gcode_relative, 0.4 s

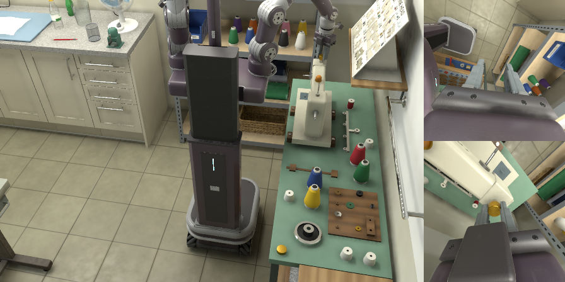R 286 -456 311, 0 0 -100, 60 80 0, 27. L 296 250 425, 14 4 -99, 97 21 14, 44. Base. Camera -1598 -351 1418, 72 18 -67, 21 -98 -4

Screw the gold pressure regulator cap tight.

T1 G91 G1 X0.4 Y-0.8 Z0.1 A0.0 B0.0 C0.2 S41.8
